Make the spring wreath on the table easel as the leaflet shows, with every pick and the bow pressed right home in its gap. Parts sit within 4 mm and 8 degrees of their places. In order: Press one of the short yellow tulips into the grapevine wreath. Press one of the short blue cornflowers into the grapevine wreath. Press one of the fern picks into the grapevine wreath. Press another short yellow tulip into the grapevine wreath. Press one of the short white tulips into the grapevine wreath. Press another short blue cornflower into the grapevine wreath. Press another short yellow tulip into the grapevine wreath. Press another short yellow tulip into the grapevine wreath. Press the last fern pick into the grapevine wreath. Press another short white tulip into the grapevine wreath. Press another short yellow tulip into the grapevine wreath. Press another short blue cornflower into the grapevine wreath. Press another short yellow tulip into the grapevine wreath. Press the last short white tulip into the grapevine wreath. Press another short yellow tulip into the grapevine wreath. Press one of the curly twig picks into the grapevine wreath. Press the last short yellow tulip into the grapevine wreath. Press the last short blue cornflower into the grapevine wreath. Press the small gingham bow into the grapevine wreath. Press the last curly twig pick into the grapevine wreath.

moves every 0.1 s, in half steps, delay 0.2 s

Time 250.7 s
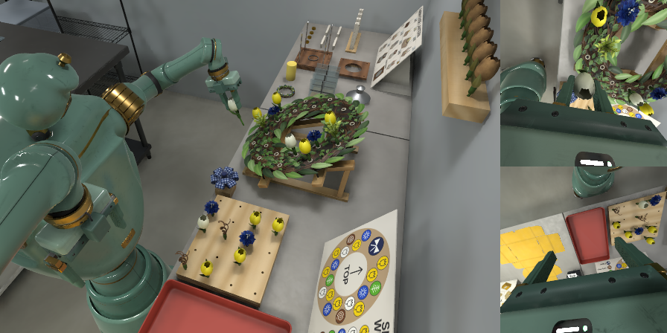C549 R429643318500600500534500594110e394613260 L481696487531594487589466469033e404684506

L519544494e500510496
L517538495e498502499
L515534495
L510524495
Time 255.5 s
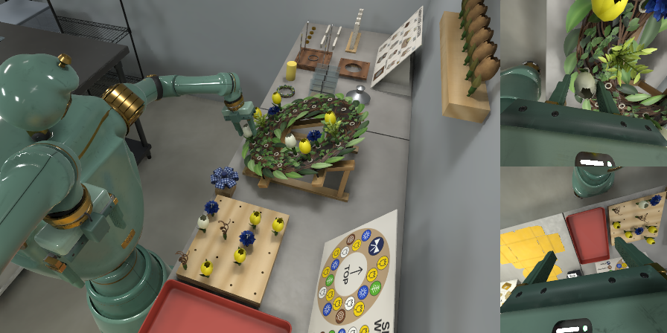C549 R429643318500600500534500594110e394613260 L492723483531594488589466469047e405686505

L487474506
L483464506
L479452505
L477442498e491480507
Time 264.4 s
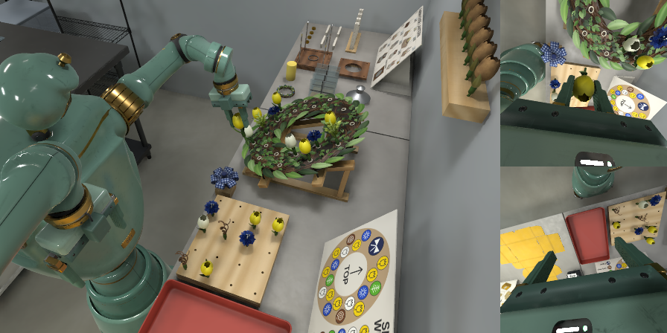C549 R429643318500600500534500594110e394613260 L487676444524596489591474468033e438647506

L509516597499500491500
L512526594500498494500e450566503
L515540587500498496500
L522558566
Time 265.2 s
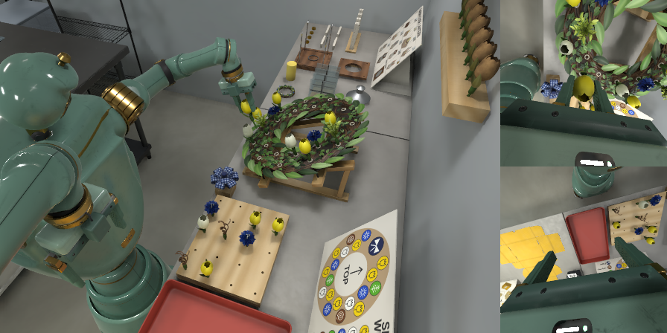C549 R429643318500600500534500594110e394613260 L493691476531594487589466469033e418673509

L517548495e497496501
L514540497
L512534496e501490503
L510524497
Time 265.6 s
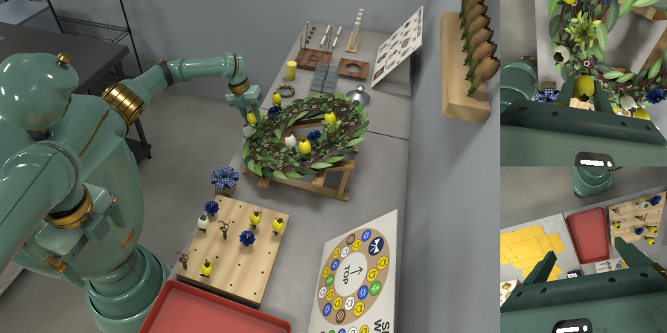C549 R429643318500600500534500594110e394613260 L498702475532594487589466469033e417673509

L505514498
hold
hold
hold
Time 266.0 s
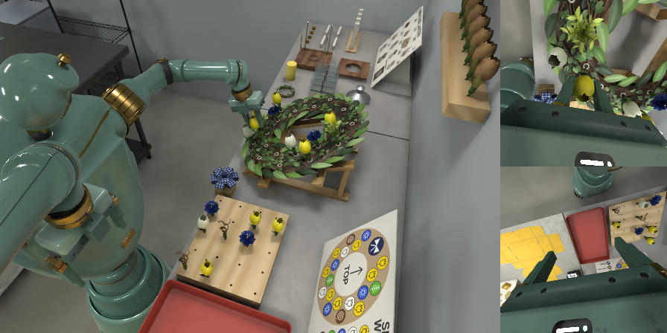C549 R429643318500600500534500594110e394613260 L500707475532594488589466469033e417672509

L500502500
L503506499501498498500
L504510500503498497500e499492502
L504510500
L503508497e500488504
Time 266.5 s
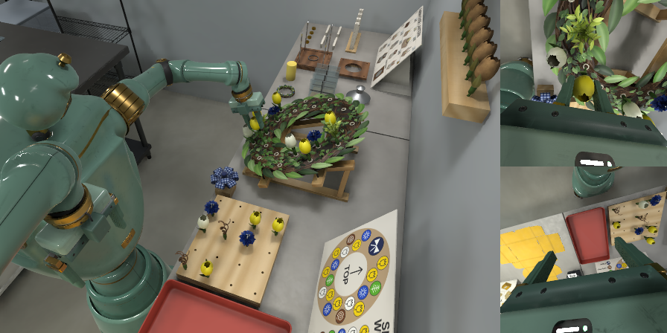C549 R429643318500600500534500594110e394613260 L500708475533594488589465469033e417672509

L503508497
L503508497e501488503
L503510499
L503510499e501486503
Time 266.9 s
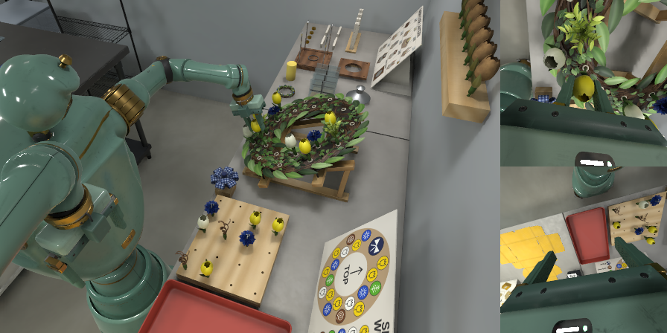C549 R429643318500600500534500594110e394613260 L501710474533594489589465469033e418670510

L503510499
L504510500e503486503
L504512500
L503510499
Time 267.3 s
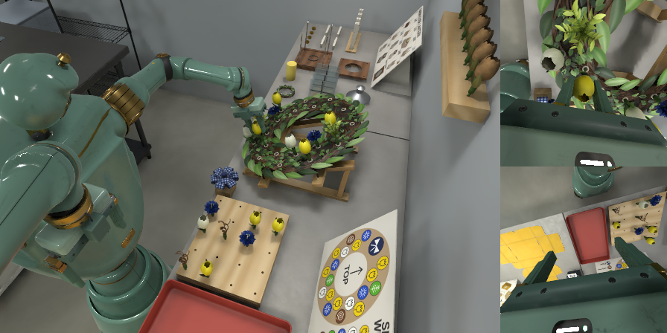C549 R429643318500600500534500594110e394613260 L502712474533594489588465469033e418668510

L504510500e504486501
L505512498
L505512498
L505512498
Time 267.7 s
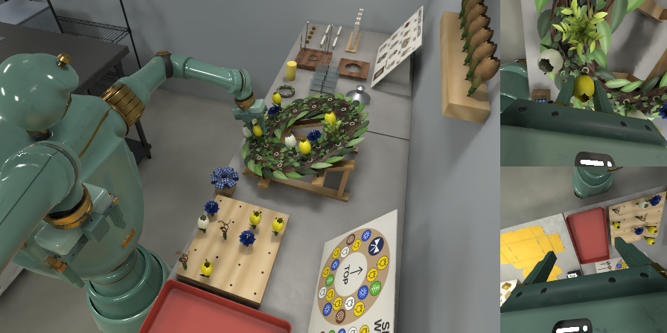C549 R429643318500600500534500594110e394613260 L503714474533594489588465469033e419666511

L505514498
L507516498e508488501
L507518498500500500500
L507518498
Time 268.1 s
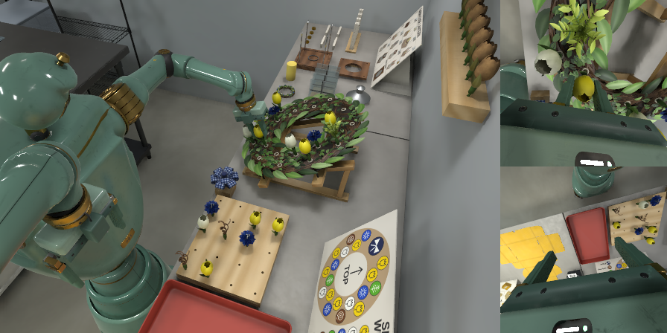C549 R429643318500600500534500594110e394613260 L503716473533594489588465469033e420664511

L505516498e506488500
L505516498
L508518496
L508520496
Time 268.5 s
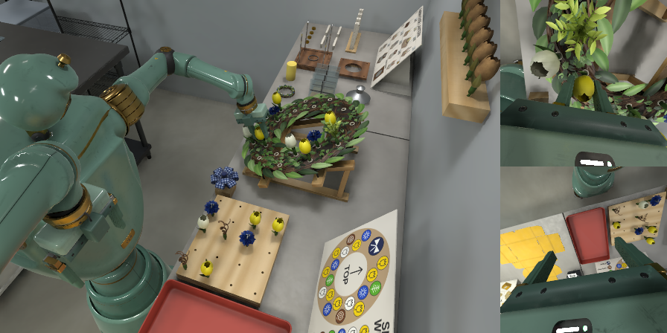C549 R429643318500600500534500594110e394613260 L504718473534594490588465469033e421662511

hold
hold
hold
L502506501
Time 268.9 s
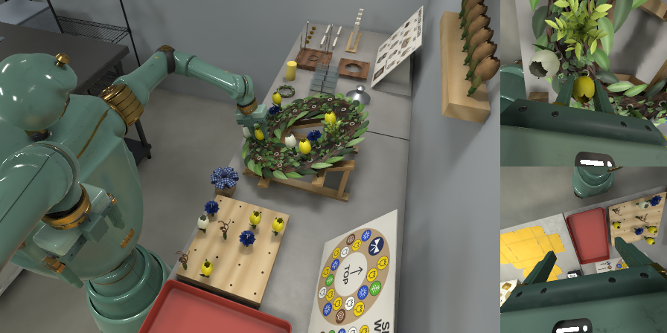C549 R428643318500600500534500594110e394613260 L504718473533594490588465469034e422661511

L499498502500500500514
L499496502
hold
hold
L498498499
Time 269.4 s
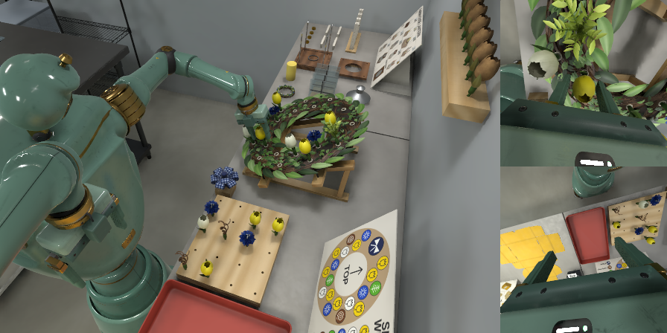C549 R429643318500600500534500594110e394613260 L505718473533594490588465469047e421661511

hold
hold
hold
L497492501
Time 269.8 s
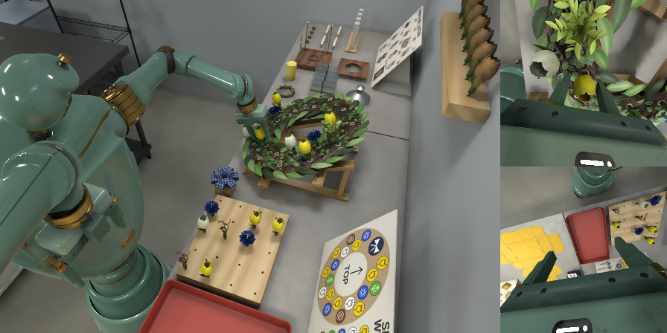C549 R429643318500600500534500594110e394613260 L504718473533594490588465469047e421661511

L495486502
L488476504
L481464506
L477452504
